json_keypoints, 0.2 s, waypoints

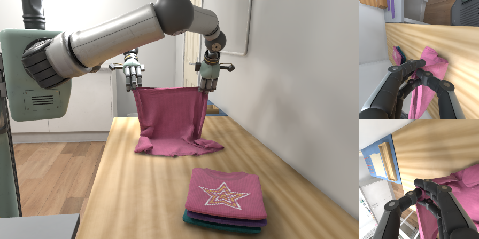R 664 -94 216, 22 53 -82, -29 -76 -58, 0, tips 0 -3 142, 23 -1 143, 0 14 148, -23 1 143. L 394 24 212, -19 -74 -64, 17 62 -76, 0, tips 0 3 142, 23 4 143, 0 -14 149, -23 4 143. Base. Camera 14 -1054 398, 47 84 -27, 88 -48 3
{"right": {"points": [637.6, -157.8, 314.4, 666.9, -86.1, 222.2, 661.0, -101.3, 210.6], "thumb": [0.0, -2.7, 142.3], "index": [23.0, -1.0, 143.2], "middle": [0.0, 14.2, 148.5], "ring": [-23.0, 1.2, 143.2]}, "left": {"points": [417.5, 112.5, 289.7, 395.8, 30.0, 204.7, 392.3, 17.5, 220.0], "thumb": [0.0, 3.1, 142.1], "index": [23.0, 3.5, 142.7], "middle": [0.0, -13.8, 148.7], "ring": [-23.0, 4.0, 142.6]}, "base": [0.0, 0.0, 0.000]}

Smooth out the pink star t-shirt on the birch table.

{"right": {"points": [633.0, -161.7, 315.1, 661.1, -89.5, 222.9, 655.4, -104.9, 211.4], "thumb": [0.0, 7.8, 136.4], "index": [23.0, -0.3, 143.2], "middle": [0.0, -1.9, 142.4], "ring": [-23.0, 0.0, 142.7]}, "left": {"points": [408.5, 103.8, 290.3, 387.8, 20.9, 205.4, 384.5, 8.5, 220.7], "thumb": [0.0, -8.8, 135.9], "index": [23.0, 3.0, 142.7], "middle": [0.0, 4.1, 142.0], "ring": [-23.0, 3.2, 142.6]}, "base": [6.4, 12.4, -0.013]}
